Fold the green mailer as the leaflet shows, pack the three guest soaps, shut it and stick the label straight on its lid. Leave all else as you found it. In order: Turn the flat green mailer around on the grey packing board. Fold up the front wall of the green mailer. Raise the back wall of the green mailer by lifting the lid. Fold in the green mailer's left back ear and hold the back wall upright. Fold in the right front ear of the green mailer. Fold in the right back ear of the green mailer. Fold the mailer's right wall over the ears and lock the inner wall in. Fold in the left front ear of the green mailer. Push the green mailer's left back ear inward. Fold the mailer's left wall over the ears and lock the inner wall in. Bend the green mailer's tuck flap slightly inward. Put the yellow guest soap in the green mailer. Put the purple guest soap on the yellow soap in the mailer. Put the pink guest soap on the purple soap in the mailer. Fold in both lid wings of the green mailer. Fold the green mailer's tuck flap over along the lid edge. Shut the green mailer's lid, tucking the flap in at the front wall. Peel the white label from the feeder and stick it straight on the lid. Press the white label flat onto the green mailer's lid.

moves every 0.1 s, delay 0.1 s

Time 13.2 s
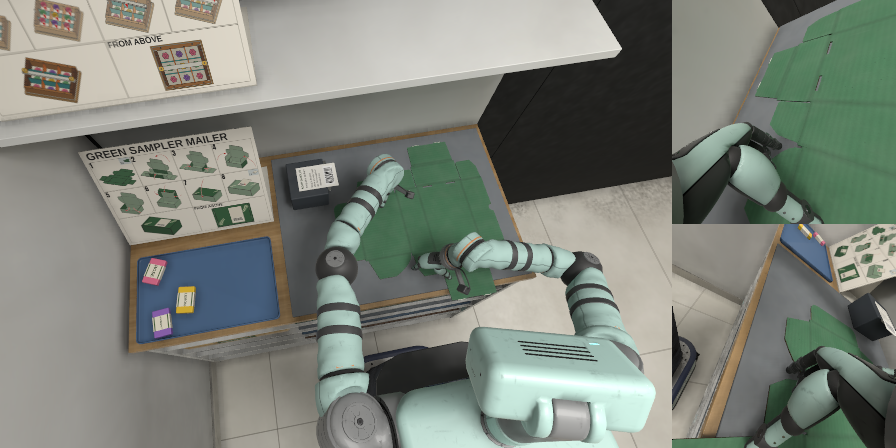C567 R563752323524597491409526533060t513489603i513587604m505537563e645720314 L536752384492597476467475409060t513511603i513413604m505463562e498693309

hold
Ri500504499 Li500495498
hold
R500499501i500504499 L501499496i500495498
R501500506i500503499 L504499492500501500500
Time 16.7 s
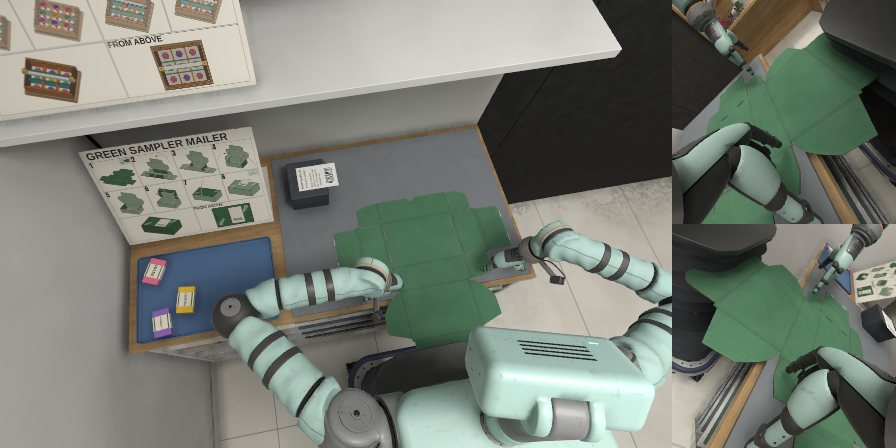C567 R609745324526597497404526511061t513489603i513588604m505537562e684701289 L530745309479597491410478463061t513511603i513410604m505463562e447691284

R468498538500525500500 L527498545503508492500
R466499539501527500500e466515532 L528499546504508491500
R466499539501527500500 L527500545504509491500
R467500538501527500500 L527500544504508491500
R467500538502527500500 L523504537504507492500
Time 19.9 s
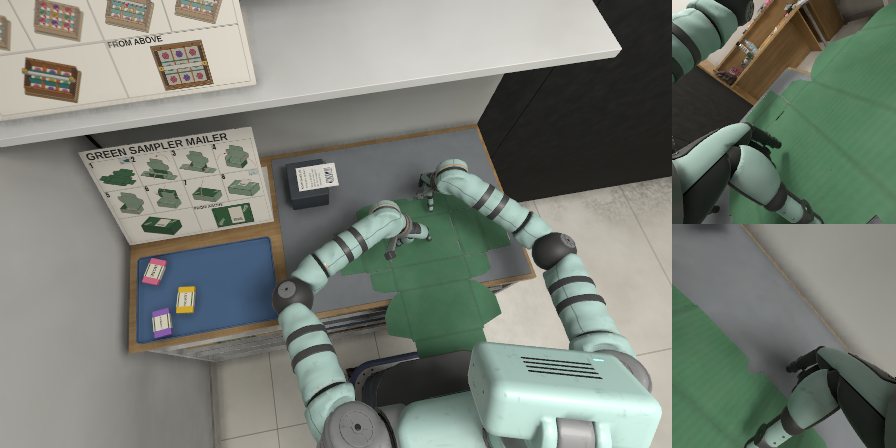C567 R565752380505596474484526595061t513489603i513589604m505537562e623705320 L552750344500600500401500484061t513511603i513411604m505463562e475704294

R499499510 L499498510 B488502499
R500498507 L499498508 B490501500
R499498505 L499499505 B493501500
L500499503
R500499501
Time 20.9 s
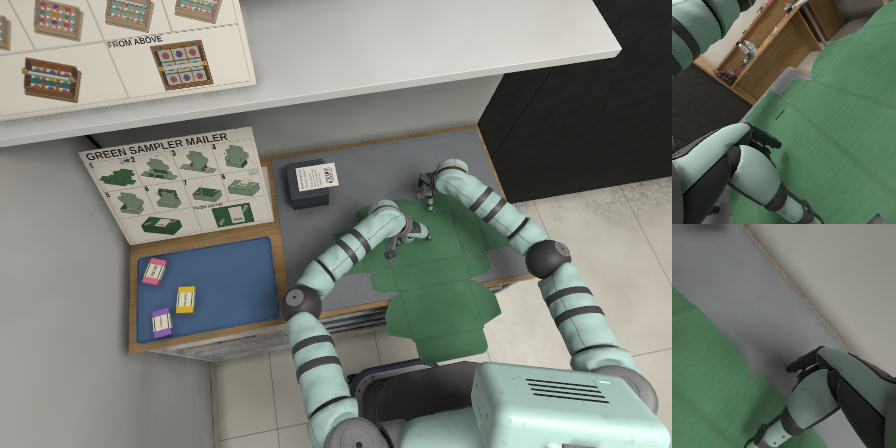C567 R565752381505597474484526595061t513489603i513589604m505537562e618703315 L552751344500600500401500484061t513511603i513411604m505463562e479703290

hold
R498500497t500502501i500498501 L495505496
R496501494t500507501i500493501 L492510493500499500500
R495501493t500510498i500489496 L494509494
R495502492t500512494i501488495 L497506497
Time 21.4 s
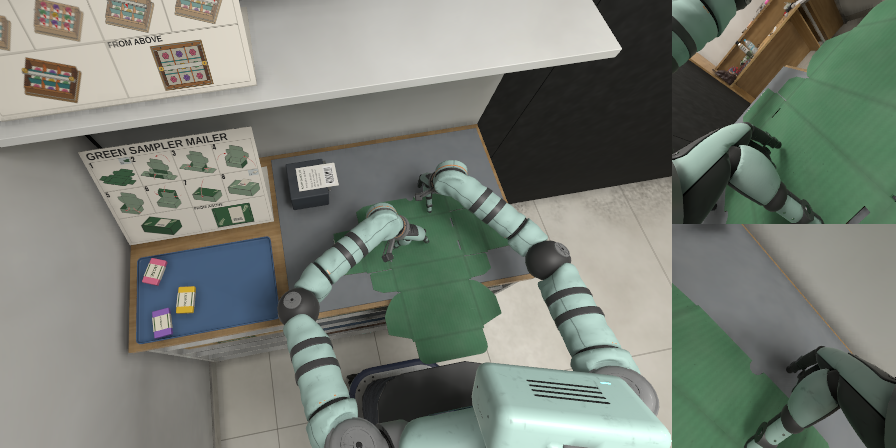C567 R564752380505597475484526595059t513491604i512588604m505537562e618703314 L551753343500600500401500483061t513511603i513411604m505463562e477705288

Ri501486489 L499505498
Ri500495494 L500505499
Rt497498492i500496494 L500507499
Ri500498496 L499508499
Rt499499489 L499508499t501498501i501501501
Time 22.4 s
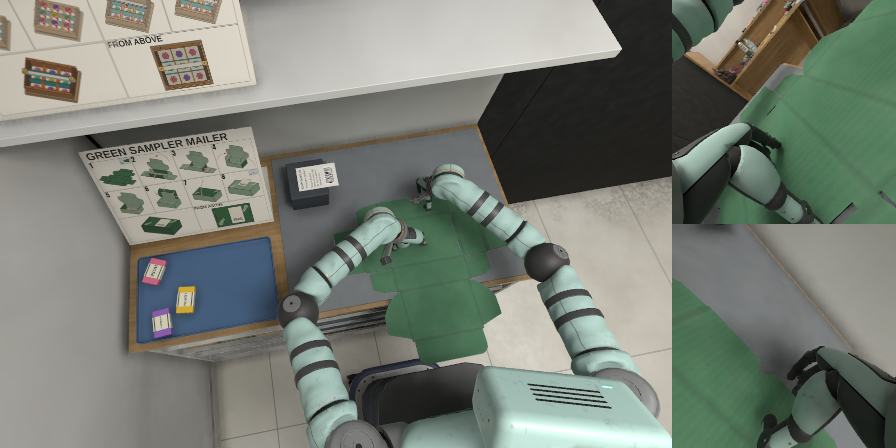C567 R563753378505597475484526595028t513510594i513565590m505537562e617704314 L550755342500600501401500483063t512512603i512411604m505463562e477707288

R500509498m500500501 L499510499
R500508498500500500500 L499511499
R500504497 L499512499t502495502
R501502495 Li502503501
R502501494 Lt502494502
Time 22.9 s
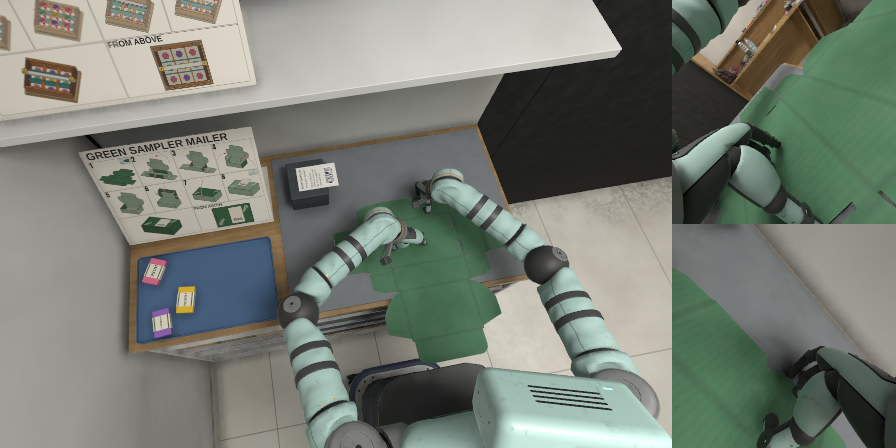C567 R562756377504597475483525595032t513509591i513570591m505537563e617706313 L550755342500600501402500483063t512512603i513410603m505463562e477707288

R503501493
R503501492i500496501 Lt502494502
R502501493i500493501 Lt502493502i501504502
R502501495i500490501
R502498497i500487500
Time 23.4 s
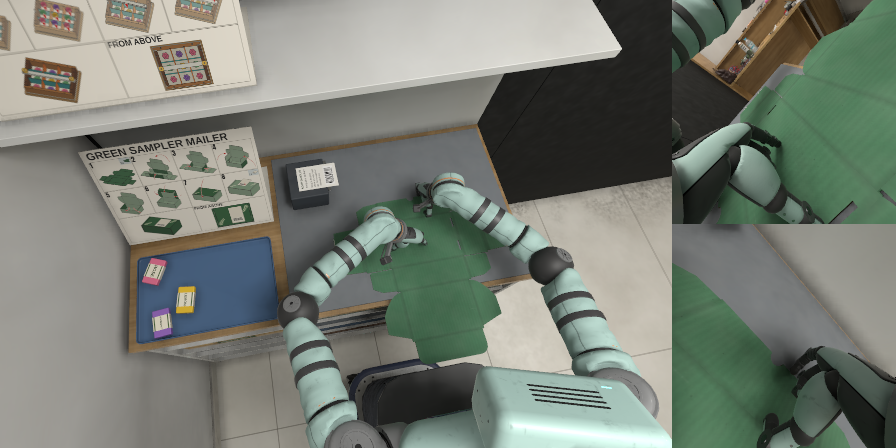C567 R563756374504597476483525595036t513509591i512578591m505537563e621707313 L550755342500600500402500483063t513512603i513410603m505463562e477707288

R502495497i501485500 Lt501492502i500505501
R502491496i501483499
R502487494i501481498 Lt501492503i500505502
R502486493i502480497 Lt501491503i500506502
R502488493i502478497 Li499506502
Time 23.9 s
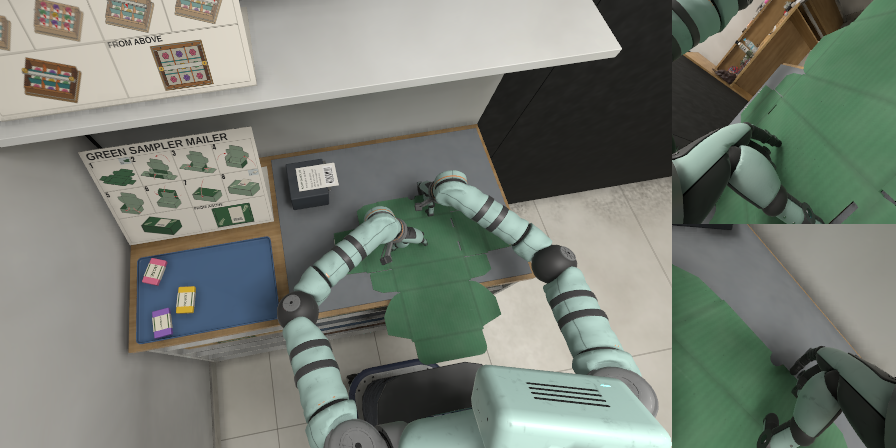C567 R563751373504597475483525595036t513509591i511578592m505537563e622706313 L550755342500600500401500483063t513512603i514410603m505463562e477707288

R499491502i503477496 Lt501491503
R497496512i503476495 Li498507502
R497504514i503480494 Lt501490503
R498511514i499505501
R498516508i498513504
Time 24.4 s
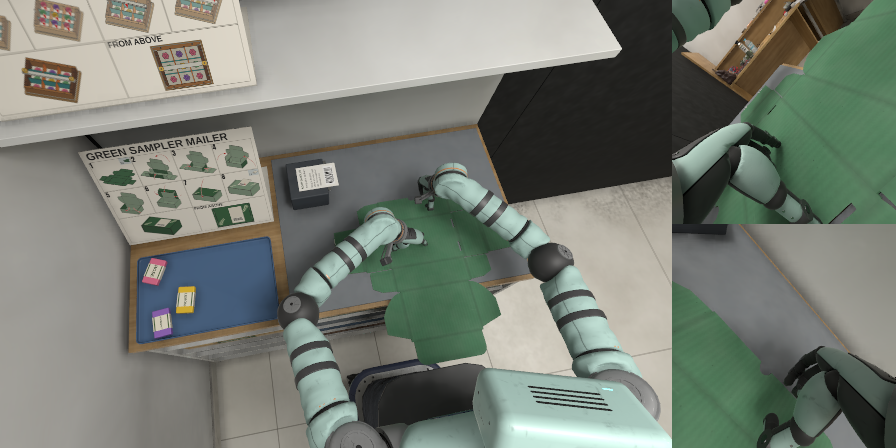C567 R563750377504597475483526595024t513509591i515555587m505537563e619703314 L550755342500600501401500483062t512511603i513410603m505463562e477707288

R500516501 Li500508502
R501510499i499507501 Li499509502
Lt502490503i499510502
Li499511503
Lt503489503i500512503
Li500514503
Li500516504
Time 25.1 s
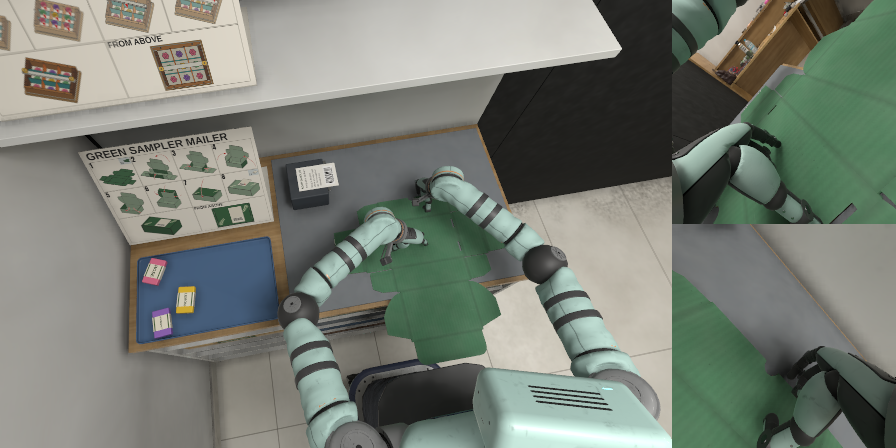C567 R562756378504597475483526595031t513509591i513569591m505537563e616705314 L550755342500600501401501483063t512512603i513410603m505463562e477707288

R500500501
R500501502 Lt503487504i499516504
hold
hold
R502501496
R504502491499501500500 Lt503486504
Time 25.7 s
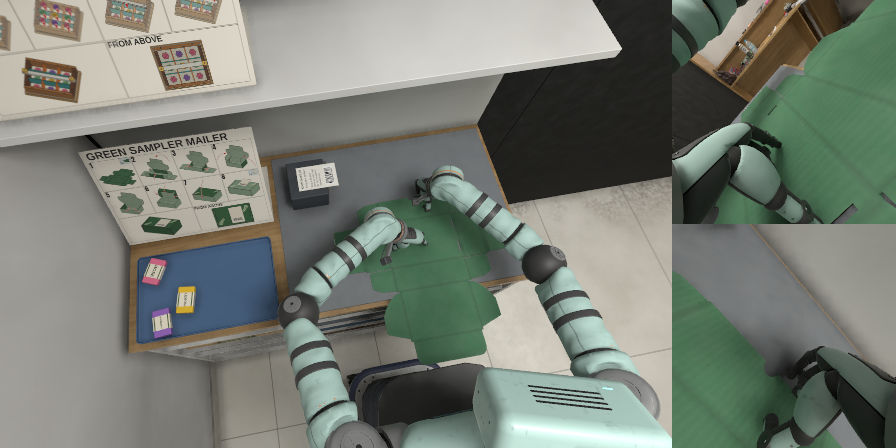C567 R562756378504597475483526595032t513509591i513569591m505537563e616705314 L550755342501600501401501483062t512512603i513411604m505463562e477707288

R503501490498501500500
R502499491497501499500
R502496491496500499500
R502493491495499499500 Lt503486504
R503488490496497499500i501490500
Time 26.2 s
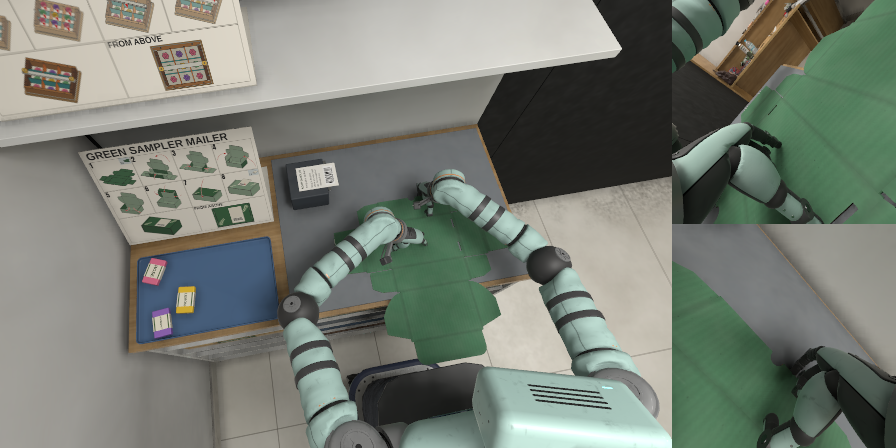C567 R564755374505596472484529594036t513509591i512577591m505537563e620707313 L550755342501600500401501483062t513512603i513411604m505463562e477707288

R504483489498495499500i501486500
R506482485499492500500i502482500 Lt502485503
R509483481499490500500i502478500
R511486476498490500500i503475499
R512491472498490500500i503472498 L498513499i498515503
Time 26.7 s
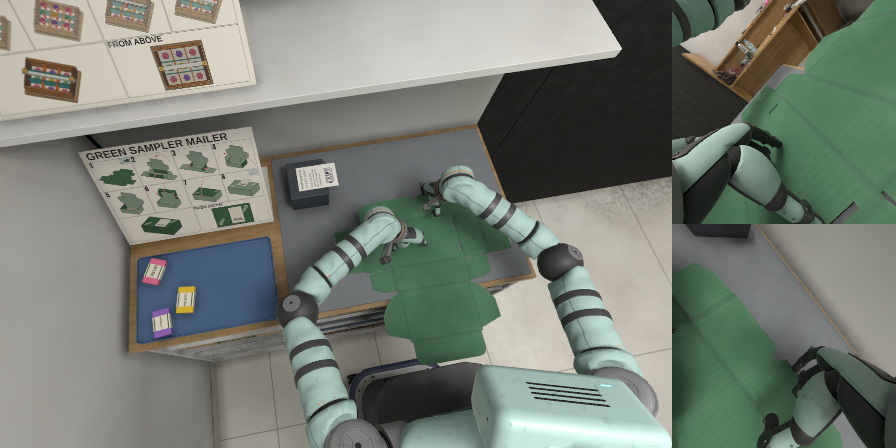C567 R566746369509595471474530592039t513509591i511584591m505537563e626705314 L550755342501600500401501484062t514511603i514411604m505463562e477707288

R513501470498490499500i504471498
R514511470498492499500i503475498 Lt502485504
R510508477500496501500 Lt503485504
R507507482502499502500i501495499 Li499515503
R505508486503500502500i500500501
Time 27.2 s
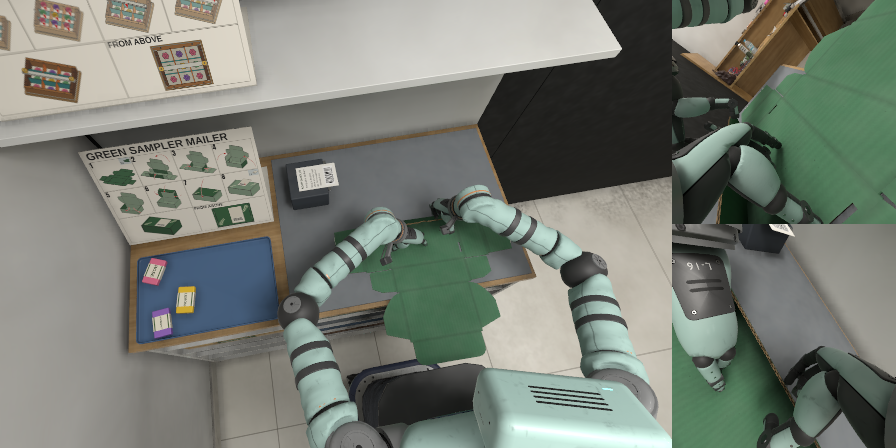C567 R572744355512596475461528588025t513509591i515556588m505537563e640708310 L550755342501600500401501484061t512511603i513411604m505463562e477707288

R504508491503500501500i499504503 Lt503484504
R502507494i498507503
R502506496500500500500i498509504
R501506498500500500500i498510504 Lt504485504
Ri498511505 Li500515503
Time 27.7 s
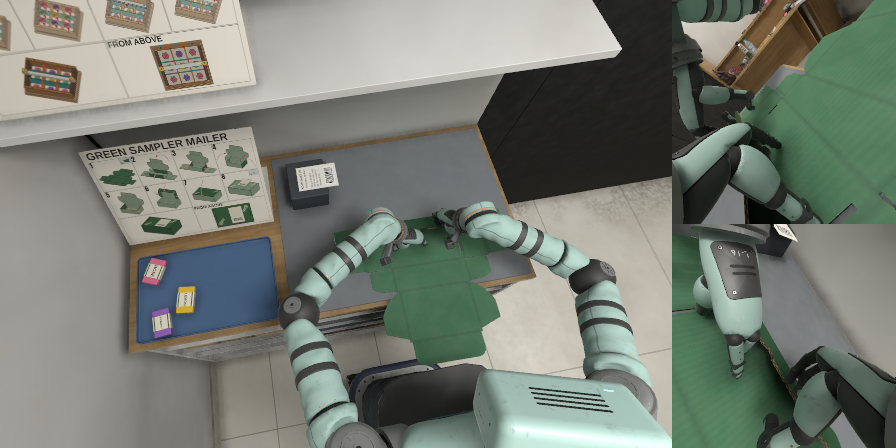C567 R573747350509598480460522589026t513509591i515559588m505537563e645711307 L550755342501600501401501484061t512511603i512411604m505463562e477707288

Ri497513505
Ri497514505
Ri497516505 Lt504485503
R501508501i497518505
R501509499499500499500i497519505 Lt505485503
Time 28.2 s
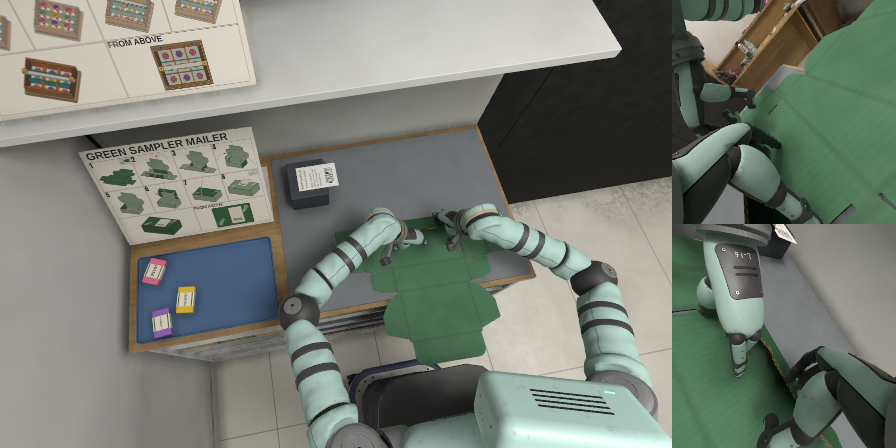C567 R573746349508598481460521589028t513509591i514561588m505537563e645711306 L550755342501600501401501483061t512511603i512411604m505463562e477707288

R501510498499501499500i496520505 Lt505485503
R501511499499501499500i496521505 Li501515503
R499506506497500498500i496521504
R496500515493500497500i496521504 Lt506485504
R493497523491500496500
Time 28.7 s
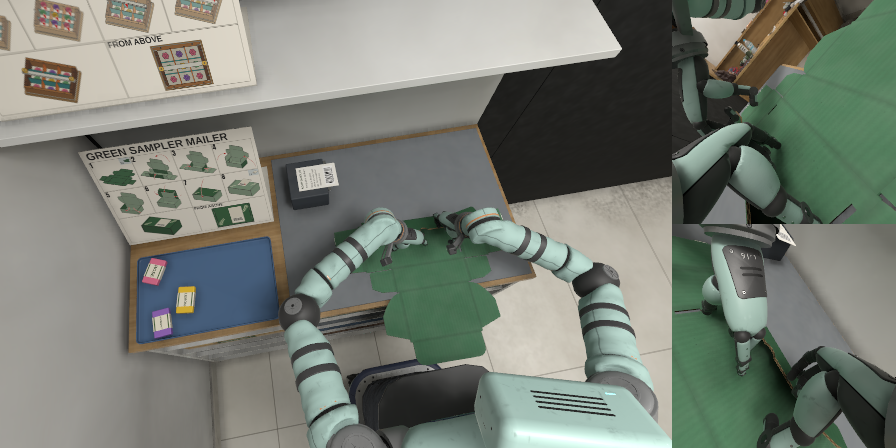C567 R573746348508598482460520589030t513509591i513566590m505537563e646711306 L550755342500600501401500483061t511511603i512411603m505463562e478707288

R491490525492500496500i499504500
R494487525495502497500i501490499 Li500515503
R499487525498505498500i502485499
R506482520499505499500i502487498 Li499515503
R510476512
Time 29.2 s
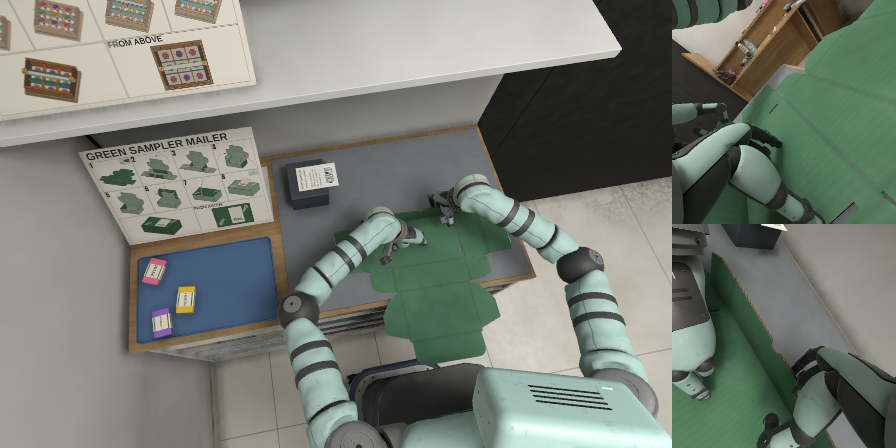C567 R571742361512595470465532588035t513509591i512576593m505537562e635704313 L550755342501600501401501483061t514511603i514411604m505463562e477707288

R508481505 Lt503485503
R504492502i500499500
hold
hold
Li499515503
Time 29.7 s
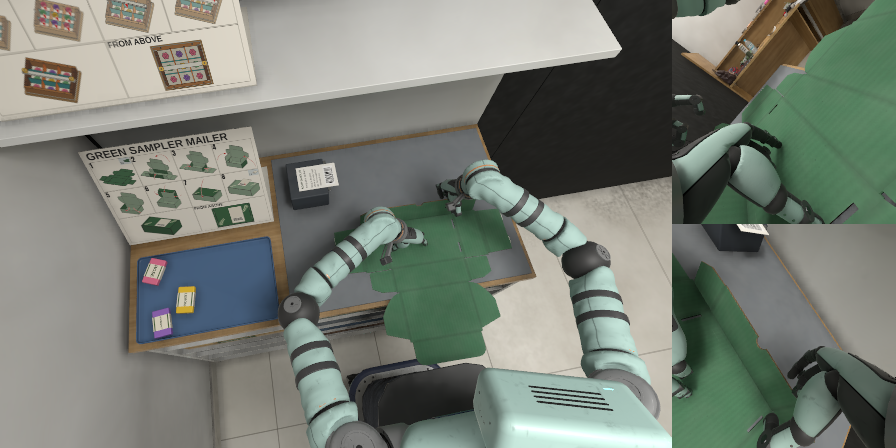C567 R575734364512595470466533588032t513509591i513570591m505537562e636700314 L550755342501600501401501483061t513511603i513411604m505463562e477707288

hold
Lt503485504
R499501500
hold
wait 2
R527498488505505514500t500495505i500506506 L498508498500501500500
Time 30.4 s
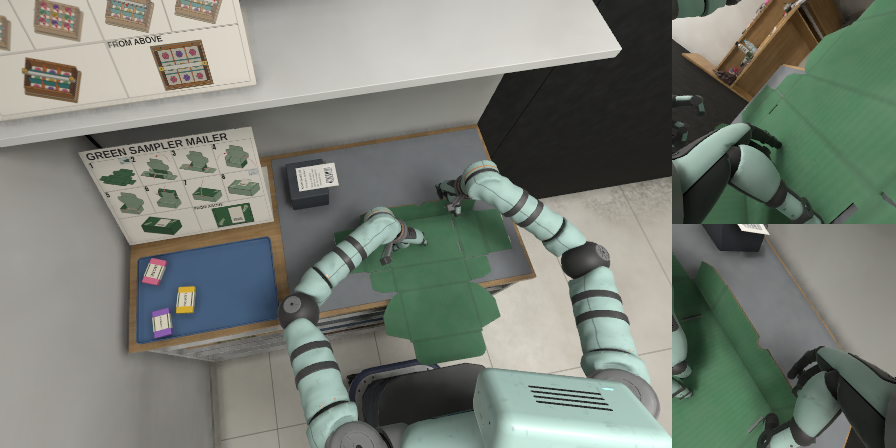C567 R574735364512595470466533588032t513509591i513570591m505537562e636700314 L550755342501600501401501483061t513510603i513411604m505463562e477707288

R554496473511509528500t500491510i500511513 L498503497499502500500
R566496464512509533500t499487512i500514512 L498497497498501500500t502488503
R565497459509508534500t500486507i501512505e584525416 L493493497496500499500
R557502450504505533500e567523405 L481491496493500499500t501495501i501506501
R549509441499501532500e547520401 L470492494490500498500t499504499i501491499
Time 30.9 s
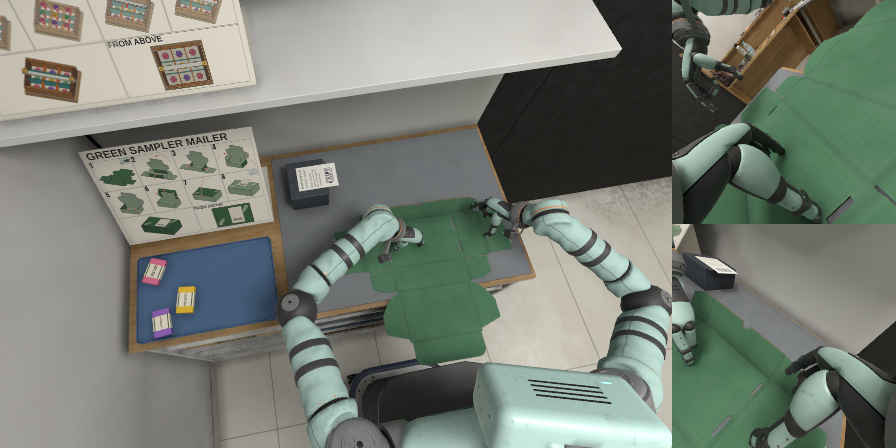C567 R598734350464593487471502596054t513495603i512587605m505537562e674711285 L548754342501600497401500485043t515500606i512425606m505463562e476706288

R541516435494497532500t500497500e527522403 L466498493490500498500t498511497i501487498
R536520433491494531500e506526410 L468504495491500498500t497511497i500488497
R530524436490494529500i500504499e489530420 L479508497493500499500t498508498i500494498
R522528441491495527500 L491510498
R509533452493499522500 L497511499499500500500i500497499
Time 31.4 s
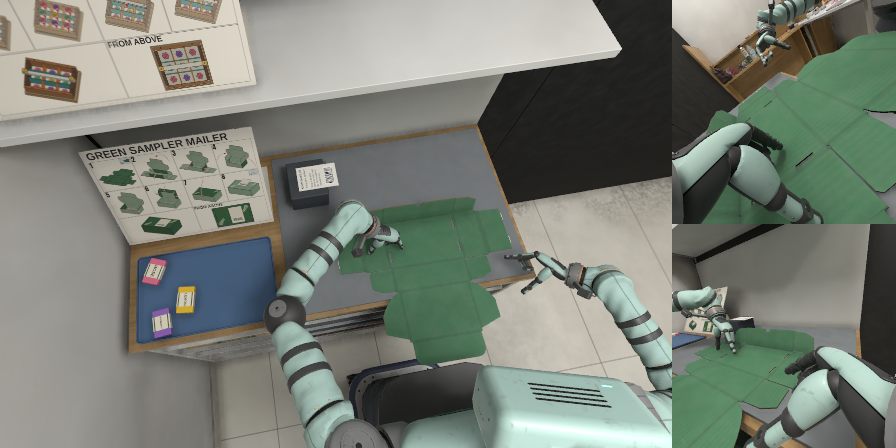C567 R617742315420556478469492595060t513489603i513586605m505537562e684724234 L533754339504598481401501485058t513509604i513414605m505463562e470705285

R496536465495502517500 L499509499
R487537473495504513500 Li500496499
R481534479496504510500 L498509499
R472522486497503506500
R465509491498502503500 Li500496498
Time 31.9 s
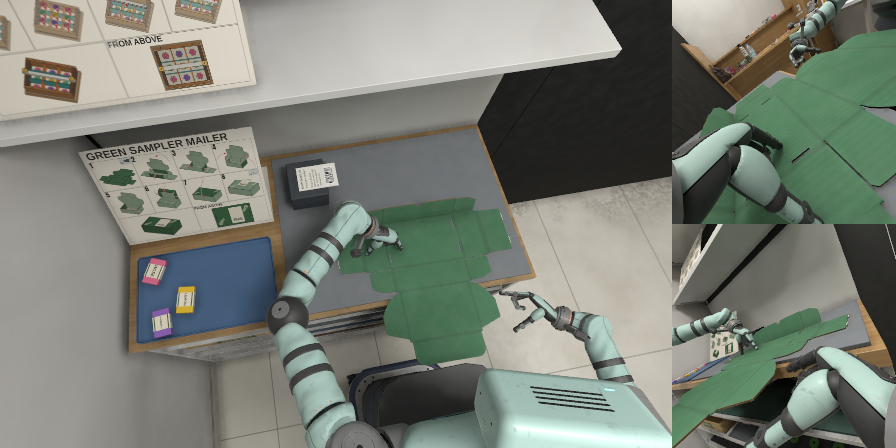C567 R614760296406525479476490597061t513489603i513589604m505537562e667737213 L533755339504598480401501485061t513511603i513413604m505463562e471706286

R462502493 Lt499499500i499496498
R462499494500501501500
R468492496 Lt499498501i499496499
R475484498
R484478502500501499500 Li499499499
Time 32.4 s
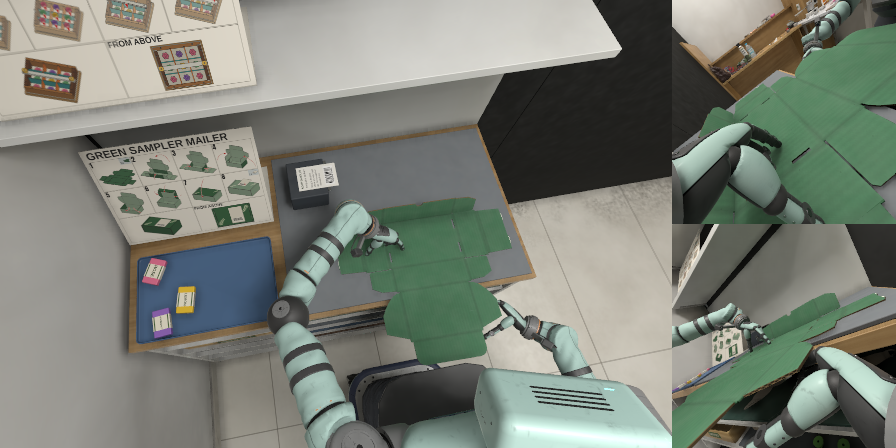C567 R595762293404521481479491597061t513489603i513589604m505537562e658742209 L533755339503598480401500485063t513512603i513410603m505463562e472706286

R492476507500502498500 Lt498497501
R493484516501504493500e505501511
R491493524503506488500e503505518 Li499501500
R492490525503505488500
R494483523502503490500 Lt498496501i499503501
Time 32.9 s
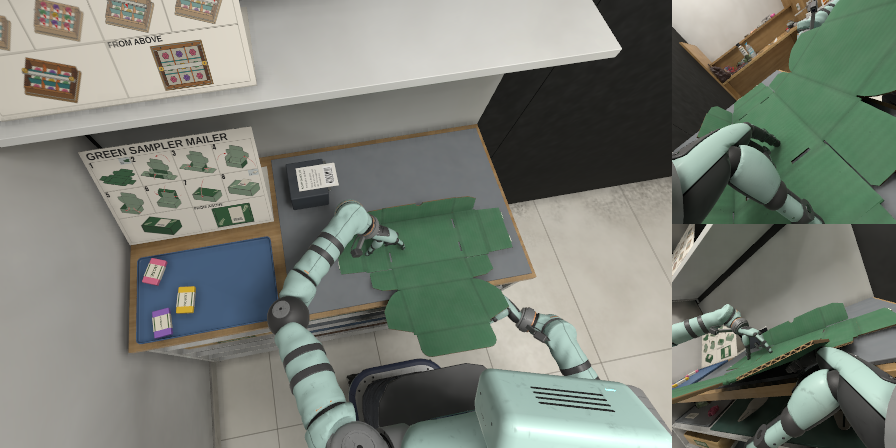C567 R589754300406531487484492598061t513489603i513589604m505537562e660743214 L533755339503598480401500485063t513512603i513408602m505463562e471706286

R495483522502501492500 Li499505502
R495487522502501493500 Li500508502
R495489522501501492500i500502499 Li500510503
R495490521501500492500 Li500511503
R494491521501500492500 Lt497494502i500513504
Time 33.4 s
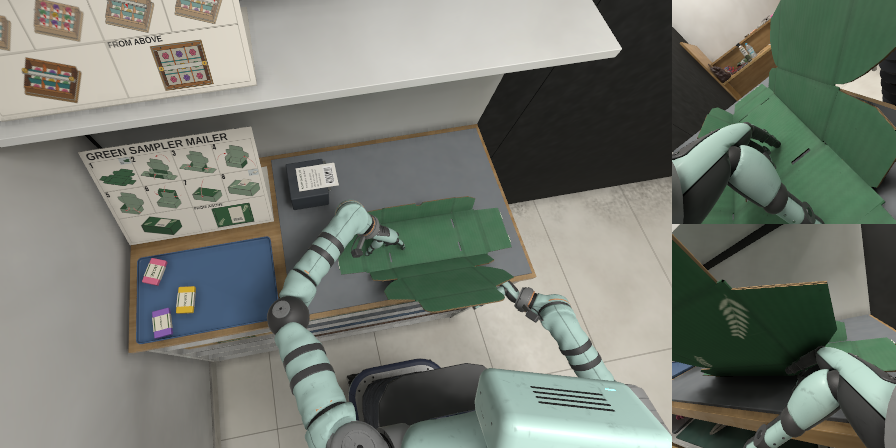C567 R587747312411546492486491599060t513489603i513586605m505537562e664744230 L533755339503598480401500485064t513513602i512410602m505463562e471706286

R494493522501501492500i500505498 Lt497493502i500514504
R494497520501500492500i501507498e494503525 Li501516504
R495500516501500493500i500509497 Lt498492502
R498501502501500495500i500508497
R501501488i500508496 Lt497491502
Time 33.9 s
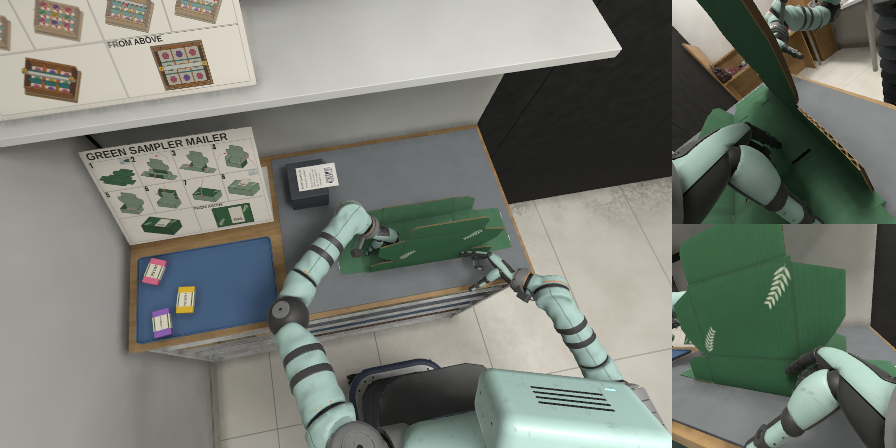C567 R586744322418557493486491599060t513489603i513586605m505537562e663745244 L533755340504598480401501485063t513513602i513412604m505463562e471706286

R505503483500498497500i500507497
R507505483500497496500i500505498 Lt496490503
R509507485501495496500i499502499
R510507488501494496500i499499500 Lt497489503
R507504493500496497500i499496501
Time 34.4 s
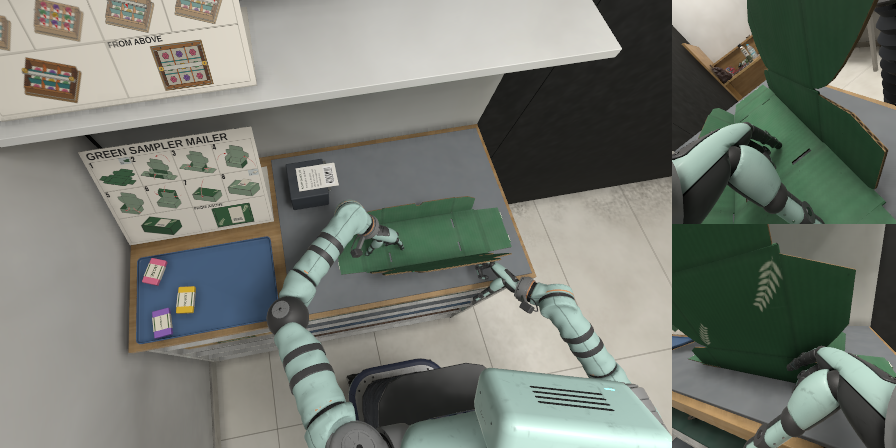C567 R589746315422562491481490598062t513489603i513591602m505537562e667742238 L533755340504598480401501485062t513513603i513412604m505463562e471706286

R502501497i500495502
Ri500494502 Lt496489503
Ri500494502 Lt496488503
Ri500494502
Ri500495501
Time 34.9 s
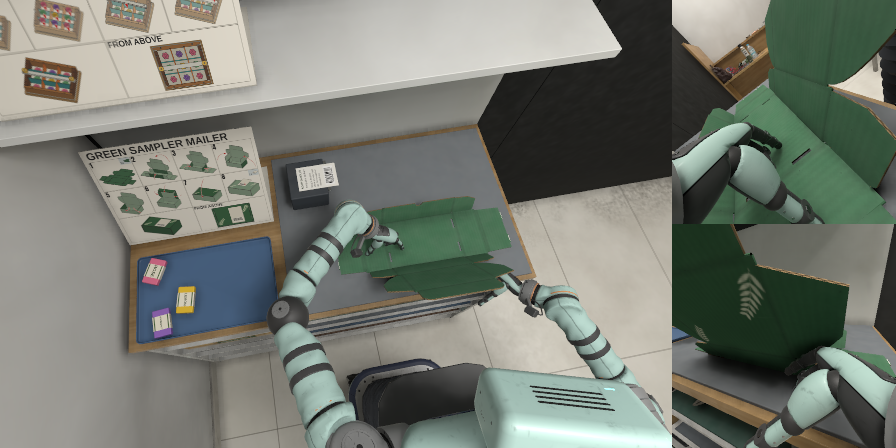C567 R591748313424564488477491597058t513489603i513583605m505537562e670740237 L533755340504598480401501485062t513512603i513412604m505463562e471706285

Lt496488503
Ri501498500
R498499499 Lt496487503
hold
R499499500
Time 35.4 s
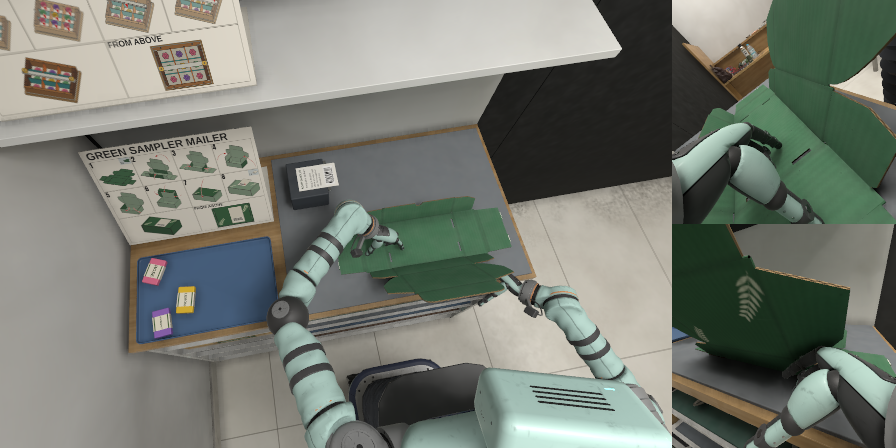C567 R590748312424564488477491597056t513489603i513578606m505537562e670740236 L533755340504598480401501485062t513512603i513412604m505463562e471706285

hold
Lt496486503
R501499498i500499500 L499509496 B502501500
R503499496 L501509494 B505503500
R503499494 L503509492 B507504499
R504499492500499499500 L504509490 B509505499
R506499491i499500500 L506509488 B511506499
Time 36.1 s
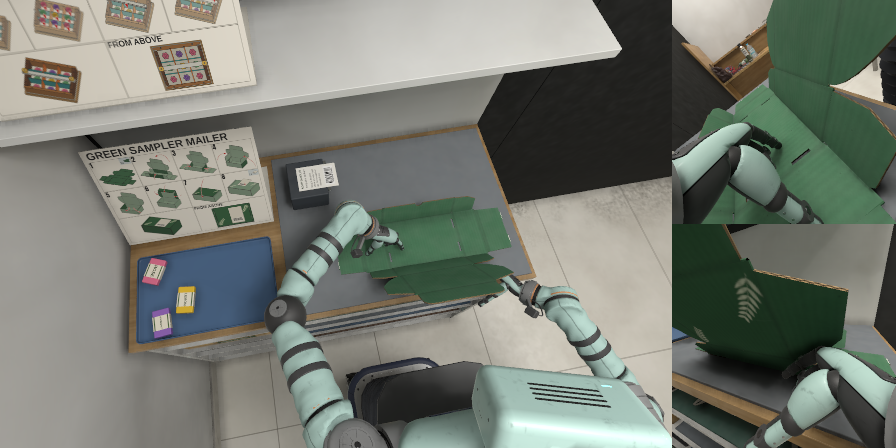C567 R591748312424564489478491597055t513489603i514577606m505537562e670739236 L533755339504598480401501485061t513512603i513412604m505463562e469706287

R507499491e504496487 L506509488t497485503 B512506499
R507499491 L506509488 B512506500
R506499492 L505509489 B510506500
R504499493i500499501 L503509491 B508504499
R503498495 L502509493 B506503499
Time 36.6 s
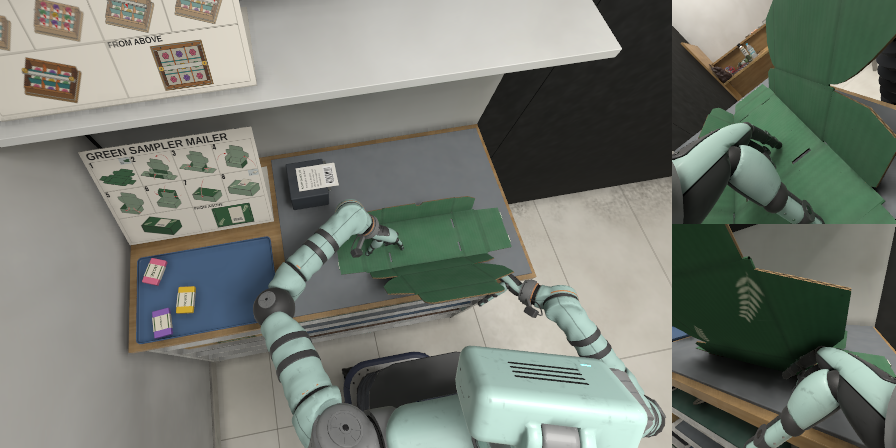C567 R590748312425565488477491597055t513489603i513577606m505537562e668736234 L533755340503598480401500485061t513511603i513412604m505463562e463707291

R502499498 L501509495t495485503
Ri501500500
Ri501501499
Ri500503499
R499499500
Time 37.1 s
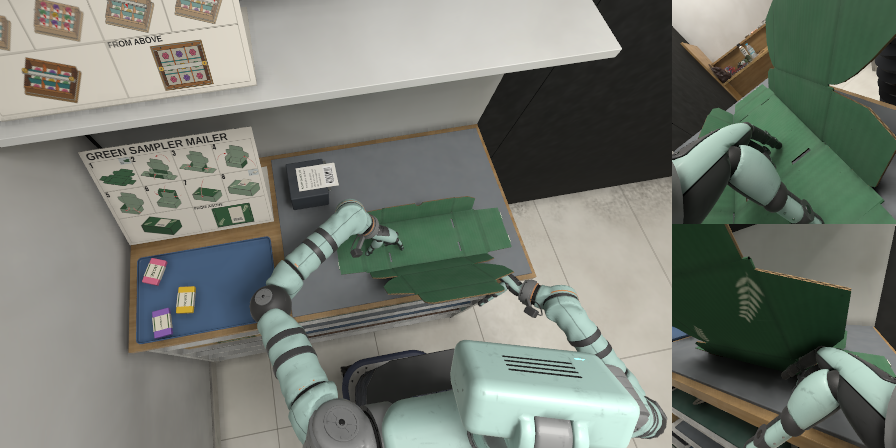C567 R591748312425565488477491597055t513489603i513576606m505537562e667735234 L533755339503598480401500485061t513511603i513412604m505463562e462707292

Ri500503500
hold
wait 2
R515502505500496499500 L499500500500500500500t496486503
R531504510500493497500 L499501500
R535503512501492497500i500502499e518479510 L500504500
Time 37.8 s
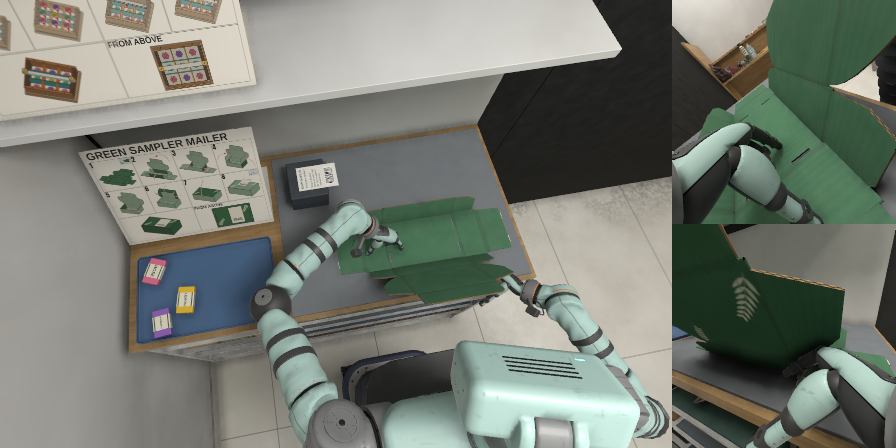C567 R593748313425565486475491596057t513489603i513580606m505537562e670733235 L533755339503598480401500485055t511507604i513416605m505463562e462707292

R531501512501492498500i500507498e511487510 L500505499t498493501
R516497515501495500500i499509498 L500506498t497494501
R500493520502499501500i499508497 Lt498495501
R491493522503500502500i499506497 Lt499496501i500506501
R487495520503500503500i500503498
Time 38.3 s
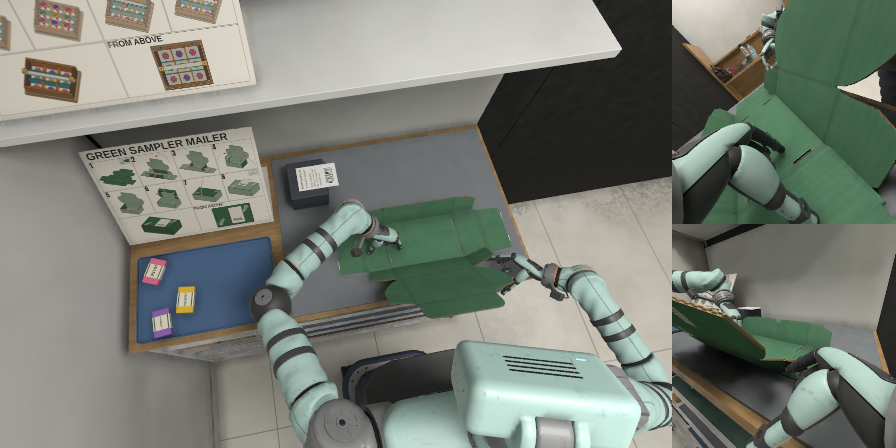C567 R606748321428567480464489593060t513489603i513587604m505537562e676727242 L533754340504598480401501485052t511506604i513420606m505463562e462707292

R483496516503500504500i501505497 Lt500497500
R480498512503500504500i501506497 Lt500498500
R477500508504501504500 Lt500499500i500505501
R476501504504501505500 Li499504500
R478501504505500506500i501505497 Lt500499500
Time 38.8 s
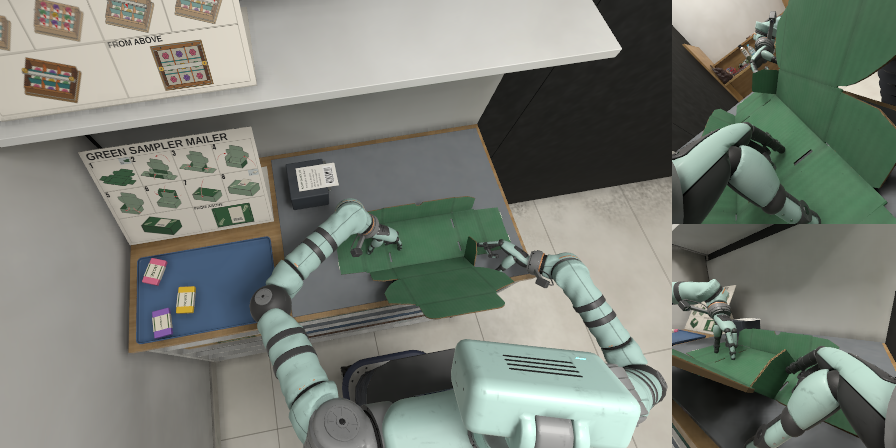C567 R596747330424563484466481592060t513489603i513588604m505537562e670733250 L533754340504598480401501485053t511507604i513420606m505463562e462707292

R480500506506500507500
R481500507503500506500 Lt502499500i500503501
R483499509498500505500i500505498 Lt502499500i500504501
R488499512486500501500e499497525
R494499515474500496500i500503499e510483539 Lt503498500i500503500
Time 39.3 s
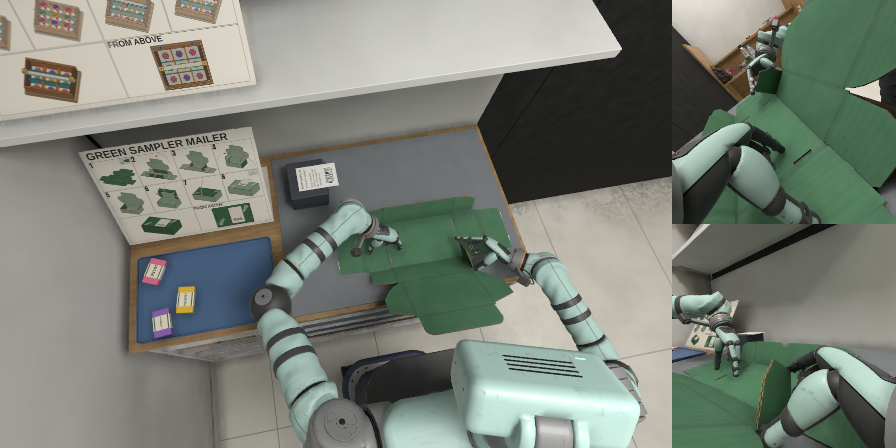C567 R586747334417554487468473591063t513488603i513590603m505537562e661741254 L533754340504598480401501485053t511507603i513420606m505463562e462707292

R495502515469500494500t501505502i500499501 Lt503498500
R495504514468501493500i500497501
R496506512468501493500t501508503
R497507510471501494500t502510504 Lt503498500i499504501
R497507506481501496500t502511504 Li499505501
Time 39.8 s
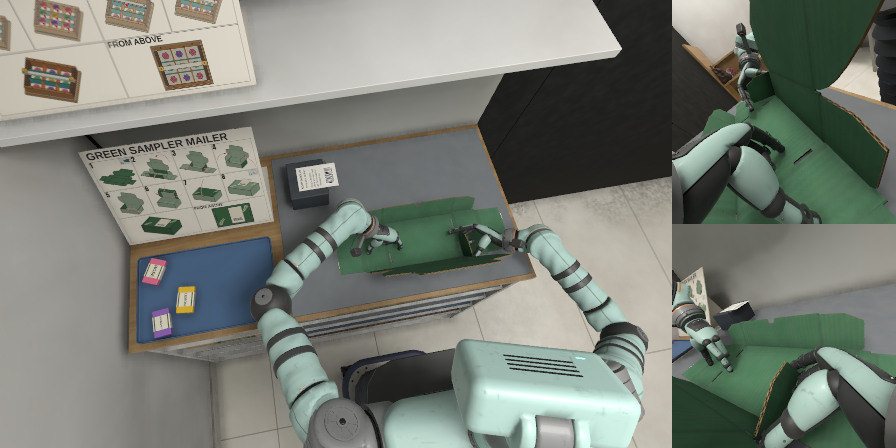C567 R584749340421545458468527591067t512484601i513590603m505537562e667729276 L533754340504598480401501485054t512508603i514420606m505463562e462707292

R498506503491500497500t502511504 Lt504498501
R498507500496500498500t502512504 Lt504498501i499504501
R497509499t501511504
Rt501511503i497502499 Lt502498500
Ri495504498
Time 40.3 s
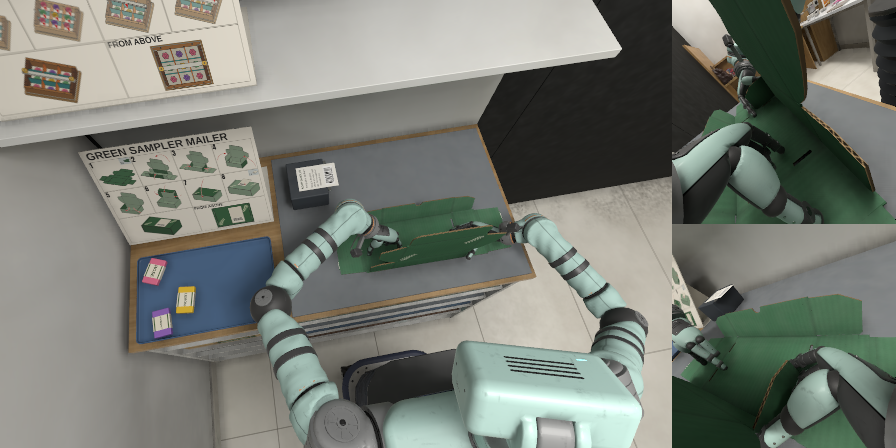C567 R584751342422539451469543585062t513487603i518586605m505537562e666726282 L533754340505598481401502485053t515507603i512420606m505463562e462707292

Rt500512504i493505498 Li501502500
Ri492505497
Ri491506497 Li501501500
R497506498t500512503
R497506497i490507496
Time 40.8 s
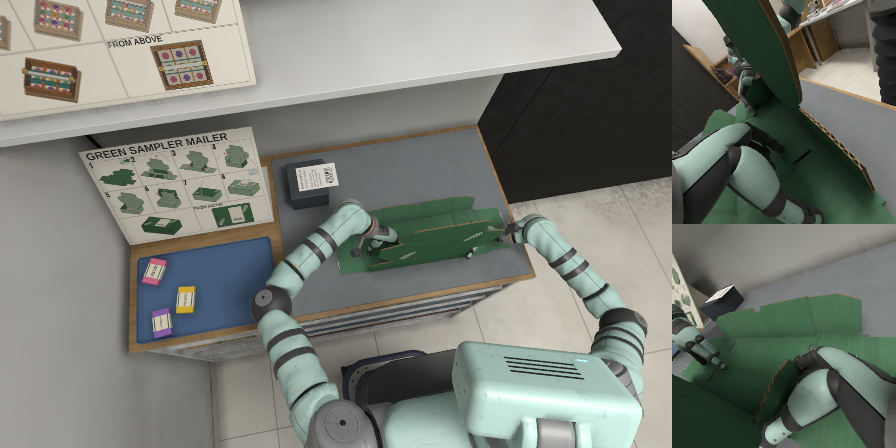C567 R584751342422539451468543585059t513490603i519585606m505537562e665727281 L533754340504598481401501485053t515507603i513420606m505463562e462707292

Ri489508495 Lt500499500
R498506497t500507502i488508495
Ri487508494
Rt500506501i486508494
Rt501506502 Lt501499500
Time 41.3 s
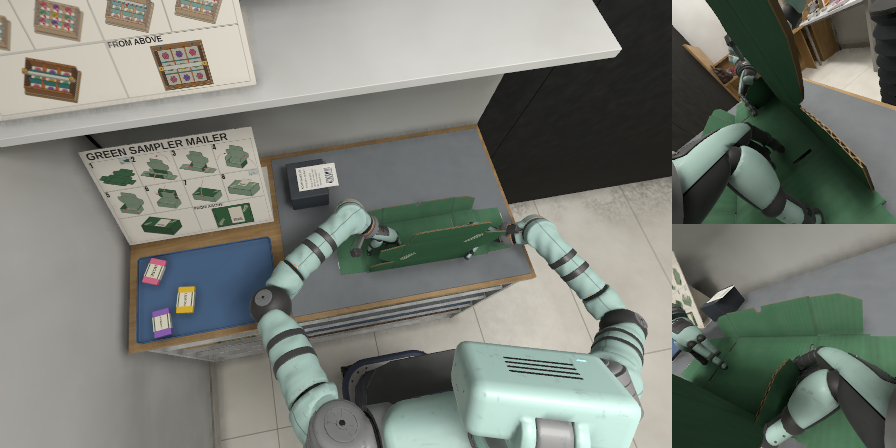C567 R584751342422539451468542585058t512492604i518587605m505537562e666727281 L533755340504598480401501485053t515507603i513419606m505463562e462707292

Ri485508494 L497499499
Rt502504501 L491487498
Ri484509493 L483473500501494501500t499501501
Rt503505502i483510493 L472465503504484502500t497503501i499494499
Rt503504501i483510492 L465465507507477503500t497503500i499491498
